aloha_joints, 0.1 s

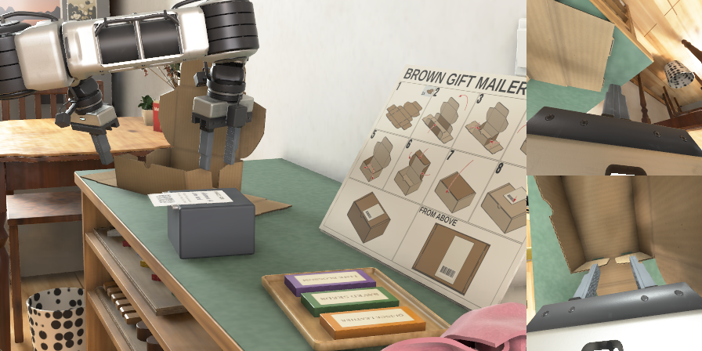R joints 101 37 -105 91 -75 73 -45, 486 -136 76, 1 18 -98, 100 9 3, 54. L joints 109 50 -125 111 -106 59 -109, 479 237 28, 34 3 -94, -10 100 0, 0. Torso joints 323. Base. Camera -436 -1244 340, 67 71 -20, 73 -68 1
[1.902, 0.878, -2.173, 1.937, -1.842, 1.035, -1.904, 0.00, 1.761, 0.651, -1.831, 1.588, -1.307, 1.277, -0.786, 0.49, 0.323, 0.000, 0.000, 0.000]

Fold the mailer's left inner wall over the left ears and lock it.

[1.862, 0.843, -2.174, 1.888, -1.848, 1.005, -1.932, 0.00, 1.736, 0.647, -1.847, 1.582, -1.326, 1.254, -0.781, 0.42, 0.322, 0.000, 0.000, 0.000]
